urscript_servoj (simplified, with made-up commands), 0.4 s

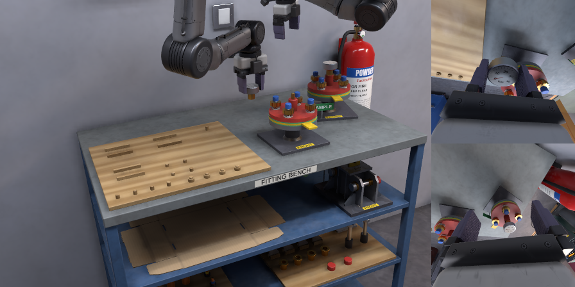R joints 8 22 -22 112 15 -108 0, 417 -243 291, 10 -13 -99, 43 -89 16, 94. L joints 2 12 -58 103 8 -94 58, 246 9 171, 0 0 -100, -1 -100 0, 50. Torso joints 714. Base. Camera -942 685 609, 83 -37 -42, -44 -90 -6
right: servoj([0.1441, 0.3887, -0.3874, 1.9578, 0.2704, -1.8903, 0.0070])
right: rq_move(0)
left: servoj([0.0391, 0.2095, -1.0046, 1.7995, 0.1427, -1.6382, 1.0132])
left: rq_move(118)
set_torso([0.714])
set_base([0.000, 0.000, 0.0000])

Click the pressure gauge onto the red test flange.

right: servoj([0.1443, 0.3887, -0.3875, 1.9588, 0.2701, -1.8908, 0.0072])
left: servoj([-0.0503, 0.0973, -1.1246, 1.8971, -0.0025, -1.7888, 1.1721])
left: rq_move(161)
set_base([0.000, 0.000, -0.0001])
